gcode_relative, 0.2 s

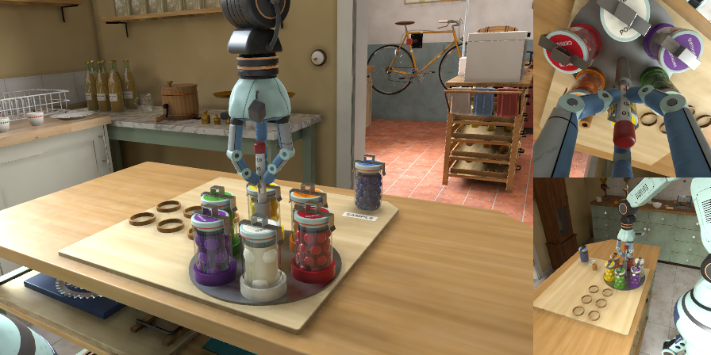R 416 -154 166, 2 2 -100, 0 100 2, 9, tips 0 -11 146, 11 7 146, -11 7 146. Base. Camera -143 -511 366, 81 51 -30, 52 -85 -4

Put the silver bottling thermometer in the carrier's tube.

G91 G1 X0.4 Y0.1 Z-3.1 A0.0 B0.0 C0.0 S0.0
